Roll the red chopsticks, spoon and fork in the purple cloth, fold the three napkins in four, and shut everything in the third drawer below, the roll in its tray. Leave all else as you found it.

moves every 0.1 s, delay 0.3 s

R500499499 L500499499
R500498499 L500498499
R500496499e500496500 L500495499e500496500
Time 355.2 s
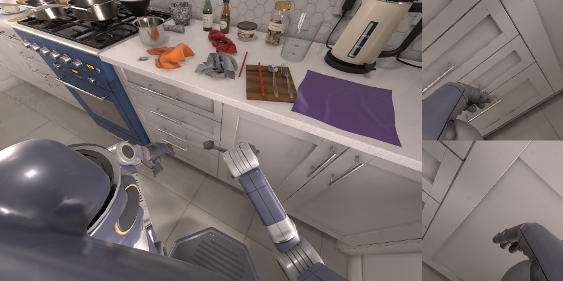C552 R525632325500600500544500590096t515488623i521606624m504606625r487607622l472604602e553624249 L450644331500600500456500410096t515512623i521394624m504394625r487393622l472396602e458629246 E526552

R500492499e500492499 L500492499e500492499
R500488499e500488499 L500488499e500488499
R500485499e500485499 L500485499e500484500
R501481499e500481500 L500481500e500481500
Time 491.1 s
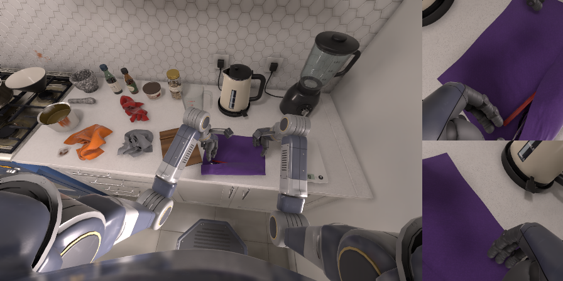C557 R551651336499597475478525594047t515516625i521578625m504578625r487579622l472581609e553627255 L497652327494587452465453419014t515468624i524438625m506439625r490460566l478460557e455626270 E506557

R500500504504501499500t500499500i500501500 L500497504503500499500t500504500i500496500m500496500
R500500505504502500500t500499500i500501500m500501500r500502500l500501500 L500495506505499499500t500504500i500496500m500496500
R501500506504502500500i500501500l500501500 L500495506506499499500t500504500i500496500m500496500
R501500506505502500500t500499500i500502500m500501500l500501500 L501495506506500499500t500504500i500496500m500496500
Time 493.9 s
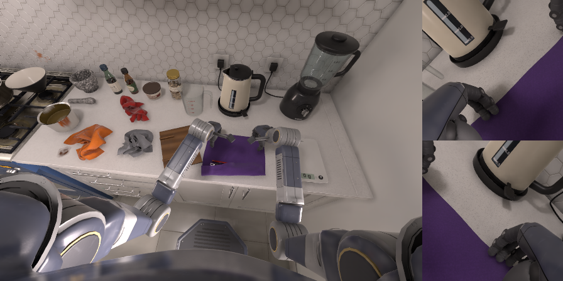C557 R553659348500600500489500599054t515512625i521582625m504581625r487582622l473584609e552629249 L502659353500600499468499405055t515488624i524419625m506418625r490460566l478460559e453627265 E506557

L500500499
R499501499 L500501499
hold
R500501499 L500502498
R500501499m500501500
R500502499
Lm500499501
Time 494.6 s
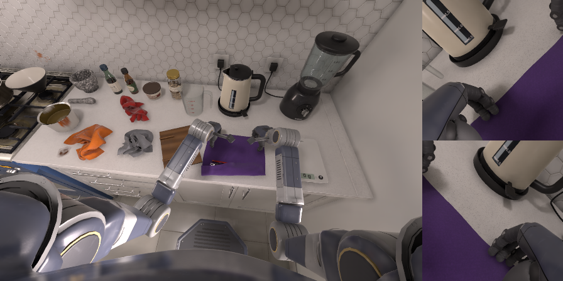C557 R553659348500600500489500599054t515512625i521582625m504581625r487582622l473584609e552629249 L502659353500600499468499405055t515488624i524419625m506419625r490460566l478460559e453627265 E506557

Rm499501500
hold
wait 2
Rt500503500i500498500r500494500l500494500 Lt500497500i500501500m500501500
R500502498t501509499i500496500m500498500 L499503498t500492500i500504500m500503500r500500498l501500499
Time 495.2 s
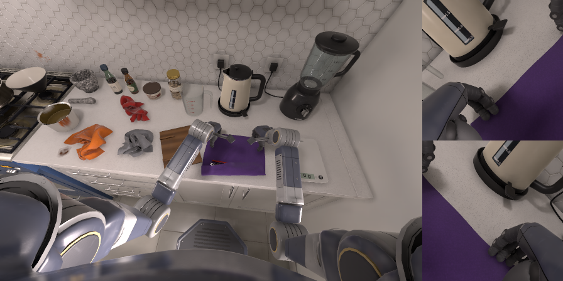C557 R553659349500600500489500599054t515512625i521582625m504581625r487582622l473584609e552629249 L503659354500600500468500405055t515488624i524419625m506419625r490460566l478460559e453627265 E506557

Rt501514499i500493500m500496500 Lt500497500i500501500m500501500r500500499l501501500
Rt501514498i500492499m501495500r500498500l500498500 Lt500493499i499504500m500504500r500500498l501500499
R500503498t500511498i500492499m500494499r500496500l500496500 Lt501488498i499507499m500507499r500500497l500500497
Rt500504499r500495500l500495500 L499502498t501487498i499508499m500508499
R500503496m500497500 L498502497t501489498i500508499m500507499r500500497
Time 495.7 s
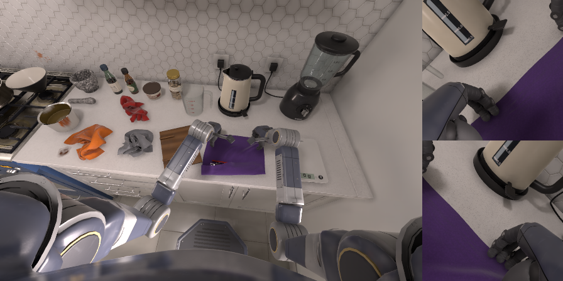C557 R553659349500600500489500599041t516522624i521578625m504579625r487576622l472578609e552629249 L502659353500600500468500405049t515484624i524420625m506420625r490460565l479461559e453627265 E506557

Rt500495502i500500501m500500501r500500499l500501500 L498502496t499508502i500500501m500499501r500500502l500501502
R501502496t499491502m500499501r500502500 Lt499506502m500498501r500500504l500500504
R501503496 L498503497t499501501i500501501m500501501r500500502l500500502
R501504496t500500501m500500501r500497500l500496500 L498504497t500491498i499504499m500504499r500499498l500499498
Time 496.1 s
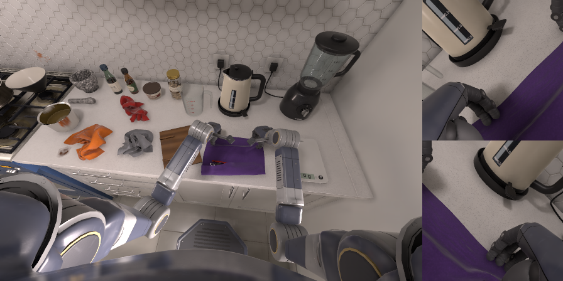C557 R552660348500600501489499599030t516529623i521573624m504574624r487571622l472573609e552629248 L502660353501600499468500405028t516471622i524427624m506428624r490460562l479461556e452627265 E506557

R501504496t501508499i499496499m500499500 L498504497t501487497i499507499m500507498r500500497l501499497
R501504496t501513497i499493498m500498499 L498504497t501489498i499508499m500506499r500500497
R501504496t501514497i499492499m500496499r500498500l500498500 L498503497r500500497l501499498
Rr500498500 L498503496t500498500m500502500l500500498
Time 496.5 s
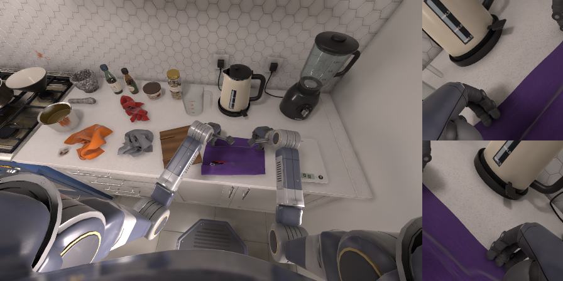C557 R553659348500600501489499599035t515524624i522574626m504574625r487571622l472573609e552629248 L502660352501600500468500405028t515471623i524427625m506429624r490460563l478460557e452628264 E506557

R501503496t500505499i500496500m500497500r500498500l500498500 L497504496t499510503i500502501m500499502r500500505l500501504
R502503495t500504499i500495499m500497500r500497500l500497500 L497504496t499508503m500501502
R502504495r500497500 L497504496499499502500i500503501
Rt500503499i500496499m500498500l500498500 Lt499500500i500505500m500503500
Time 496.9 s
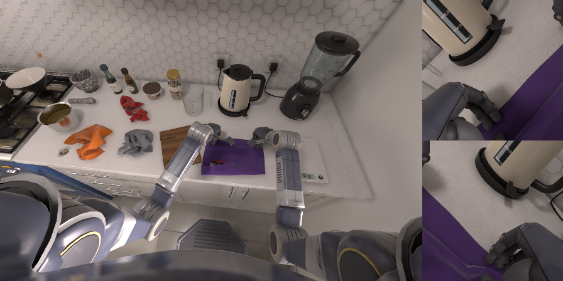C557 R553660347500600501489499599016t516538622i521568625m504570624r487568621l472570609e552629247 L502660351501600500468500405015t516463622i524432624m506434624r490460561l479460555e452628263 E506557

R502503496498500499500t500502500i500496500m500498500r500498500l500498500 L498505496i499506500
R502503496 L497505496t500497500i499507500m500504500
R502503496t500501500r500498500l500498500 L497505496t500499500i499503499m500501500
R502504496t500502499i499496499m500498500r500498500l500498500 L497505496t501493499i499505499m500503499r500500498l500500499
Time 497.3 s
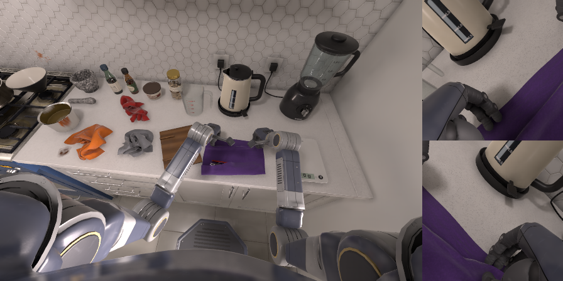C557 R553660346500600501489499599009t516541620i521564624m504567624r487565621l472567609e552629246 L502659351500600500468500405021t515470624i525433626m506436625r490460566l479461560e452628263 E506557

R502504496r500498500 L497505496t501488497i498508498m500506498r500500497l500500497
R502503496t500502500 L496505496t501487496i498509498m500507498l501500497
R502503496l501499500 L496505496i498508498r500500497
R502503496m500499500r500499500 L496504496t500495498i499506498m500503499r500500497l501499498
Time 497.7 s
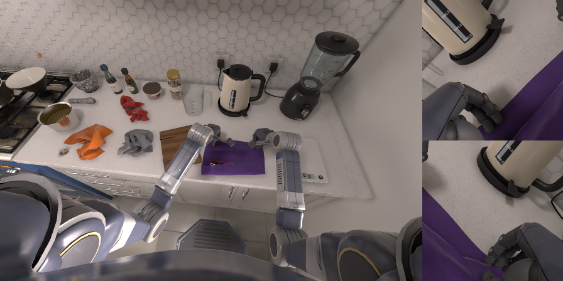C557 R553660345500600500488500599006t516543620i521562624m504565624r487563621l472565609e552629246 L502659350500600500468500405013t515465624i525435626m506439625r490460565l479461559e452628262 E506557

R500500499500500500500t500502500i500497500l500499500 L500500499500500500500i499505499l500500498
Ri500497500r500499500l500499500 Lt500498500r500500497l500500498
Rm500499500r500499500l500498500 Lm500502500r500500497l500500498
Rt500502499i500498500m500498500r500498500 Lt500497499i500502499l500499498
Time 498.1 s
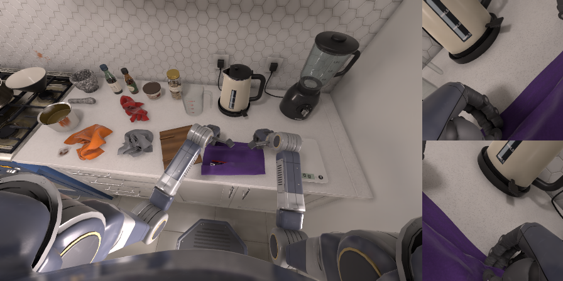C557 R553660344500600500488500599003t516544621i521561623m504563624r487562621l473564609e552629245 L502660349500600500468500405000t516455620i523442624m506445623r491460562l479460556e451628261 E506557

Rt500503499i500498500l500498500 Li500503499m500503499r499499498l500499498
Lt500496499r499499498l500499498
Ri500497499r500499500
Rt500503499m500499500r500499500l500499500 Lt499505504i501500502m500501502r500501508l500502507
hold
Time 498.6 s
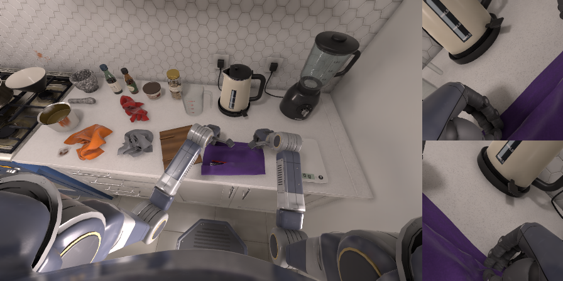C557 R553660344500600500488500599000t516545621i521559624m504561624r487559621l472561609e552629245 L502660349500600500468500405000t516454621i523445624m506446623r490459558l479459552e451628261 E506557

Lt499502502i500501501m500503501r500500507
Lt500497500i500504500m500505500
Rt500504499 Lt500504501i500496500m500494500
L499499499t500507500i500495500m500492500
Rm500499500r500499500 L499498499t500506500i500496500
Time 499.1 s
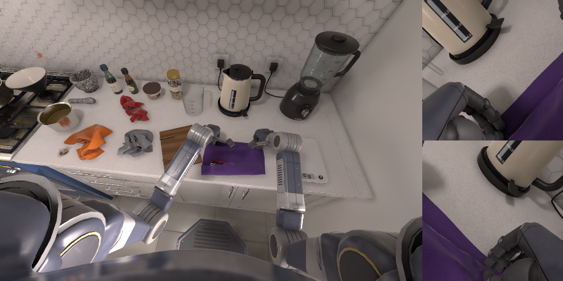C557 R553660344500600500488500599000t516545621i521559624m504560624r487558621l472560609e552629245 L502659349500600500468500405000t515458624i524446625m507448625r490460565l478461559e451628262 E506557

Ri500496499l500499500 L500495500t500507500i500497500
L500493500i500498500m500498500
L500492500i500498500
L500491500t500503500i500496500m500497500
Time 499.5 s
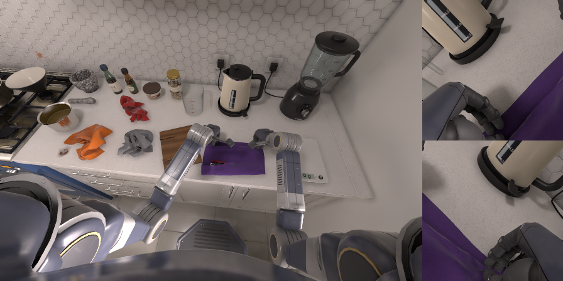C557 R553660344500600500488500599000t516545621i521559624m504560624r487558621l472560609e552629245 L502659349500600500468500405006t515463624i524442625m507442625r490460566l478461559e451628262 E506557

R499500499t501504498m500499500 L500491500
L500493500t500504500i500495500m500496500
Rr500499500 L500495499m500496500
L499496498t500504500i500496500m500496500
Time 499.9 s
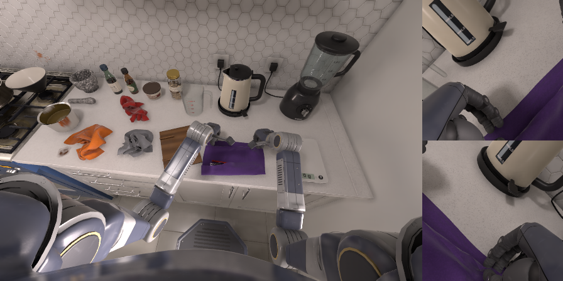C557 R553660344500600500488500599000t516545621i521558624m504560624r487558621l472559609e552629245 L502656350500600500468500405013t515467624i524440625m507439625r490460566l478461559e452628263 E506557

L499497497t500504500i500497500m500496500
L499498497t500505500i500496500m500496500
L499498497t500504500i500496500m500496500
Lt500504500i500496500m500496500
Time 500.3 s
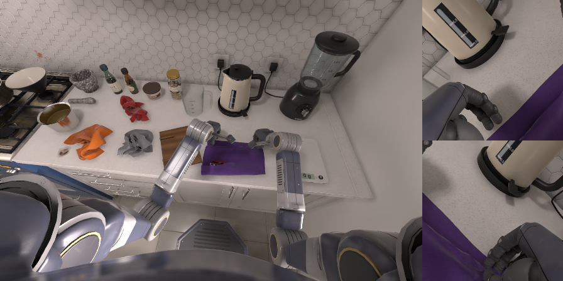C557 R553660344500600500488500599000t516545621i521558624m504559624r487557621l472559609e552629245 L502654350500600500468500405022t515471624i524435625m507435625r490460566l478461559e452628263 E506557

L500498498t500504500i500496500m500496500
L500498497t500504500i500496500m500496500
L499498497t500505500i500496500m500496500
L499498497t500504500i500496500m500496500
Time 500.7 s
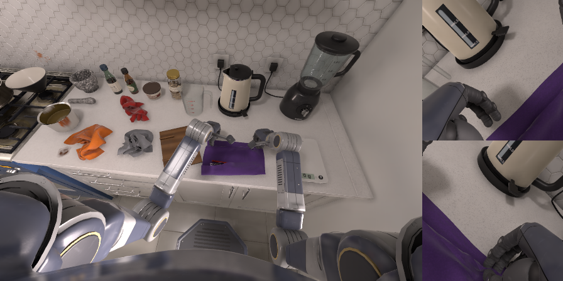C557 R553660344500600500488500599000t516545621i521558624m504559624r487557621l472559609e552629245 L501653349500600500468500405032t515476624i524430625m507430625r490460566l478461559e452628263 E506557

L499497498t500505500i500496500m500496500
L499497498t500504500i500496500m500496500
L499498498t500505500i500496500m500496500
L499498497i500496500m499496500
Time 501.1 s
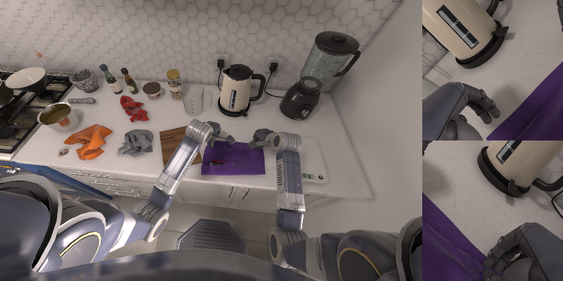C557 R553660344500600500488500599000t516545621i521558624m504559624r487557621l472559609e552629245 L501652348500600500468500405042t515482624i524425625m507424625r490460566l478461559e452628262 E506557

L499498497499500501500t500503500
L500498498m500498500
L500498499500500500500
hold
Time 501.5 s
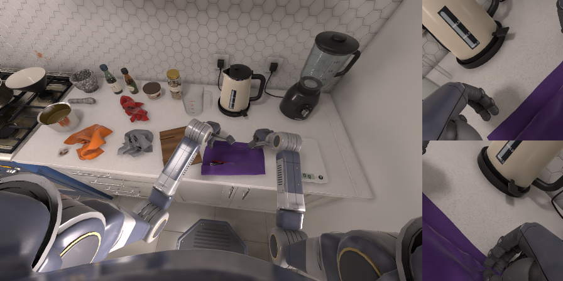C557 R553660344500600500488500599000t516545621i521558624m504559624r487557621l472559609e552629245 L501651347500600500468500405053t515487624i524419625m506419625r490460566l478461559e452628262 E506557

hold
L499501498m500501500
L499503497t501499500i500501500
L500506497t501494500i500503500m500503500r500500499
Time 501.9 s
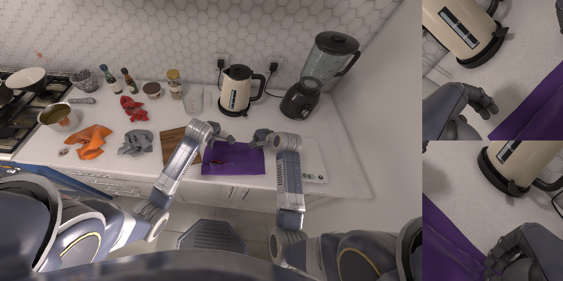C557 R553660344500600500488500599000t516545621i521558624m504559624r487557621l472559609e552629245 L501651347500600499468499405055t515488624i524418625m507418625r490460566l478461559e452628262 E506557

L500508497t500498500i500502500r500500501
L499510496t500496500i500502500m500503500r500499500
L499511495t500501500m500501500r500500501
L499510496t500501500
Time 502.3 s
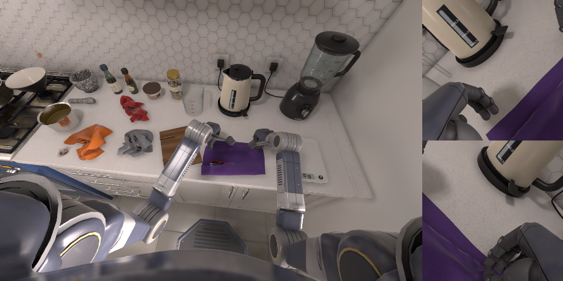C557 R553660344500600500488500599000t516545621i521558624m504559624r487557621l472559609e552629245 L501652346500600499468499405053t515487624i524419625m506419625r490460566l478461559e451628261 E506557

L500509496
L500507497
L500504498
hold
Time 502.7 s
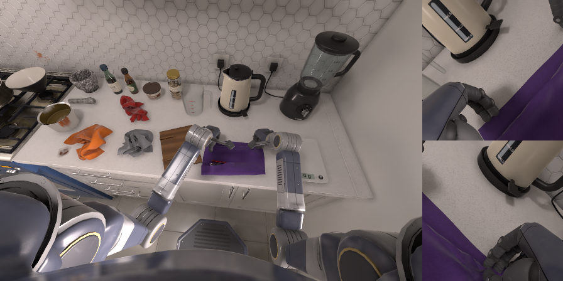C557 R553660344500600500488500599000t516545621i521558624m504559624r487557621l472559609e552629245 L501657345500600499468499405049t515485624i524421625m506421625r490460566l478461559e450629258 E506557

hold
hold
Rt501507498i499495499m500499500 Lt500497500i500501500m500501500
Lt500492499i500504500m500504499r500500498l501499499
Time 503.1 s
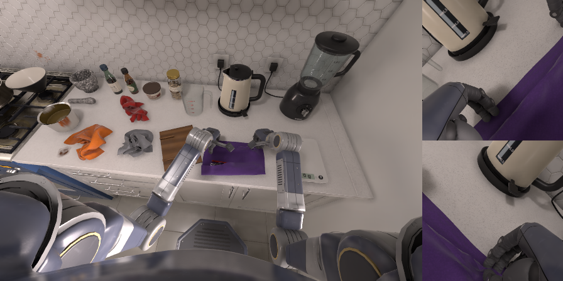C557 R553660344500600500488500599000t516545621i521558624m504559624r487557621l472559609e552629245 L501659344500600499468499405049t515485624i524421625m506421625r490460566l478461559e450629258 E506557

Lt500497500i500501500m500502500r500500499l501500500
Rt501508497i500494499m500498500r500499500l500499500 L500500500t500501500i500501500l500500501
Ri500494498 Lt500499500i500501500m500501500r500500501l500500501
Rt501509497i500493498l500498500 Lt501491499i499505500m500504499r500500499l500500499
Rt501510496m500498499r500499500 L500499501t501484497i499508499m500507498r500500497l501500497
L500499501t501484497i499509499m500508499
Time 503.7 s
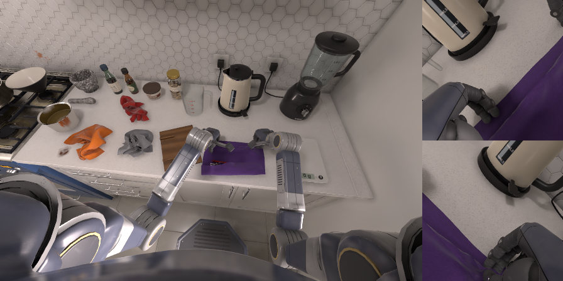C557 R552659344500600500488500599000t515545622i521558625m504559624r487556621l472559609e552629245 L501659345500600499468499405043t515481624i524423625m506423625r490460565l479461559e450629258 E506557

L500500501t501488497i500508499m500507499r500500497l501499497
L500500501t500492498i500506499m500506499r500500497
L501499501t499510503i501499501m500500502r500500504l500500503
L501499501t499507503m500498501r500500504
